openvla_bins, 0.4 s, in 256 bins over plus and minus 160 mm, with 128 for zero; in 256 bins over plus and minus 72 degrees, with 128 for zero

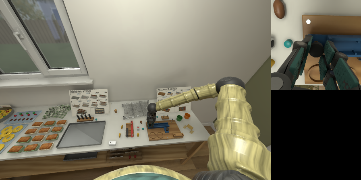R 145 337 886, 1 81 59, 98 10 -15, 25. Base. Camera 870, 0 -80 -60

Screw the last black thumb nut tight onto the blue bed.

128 128 128 128 191 175 38 128 128 128
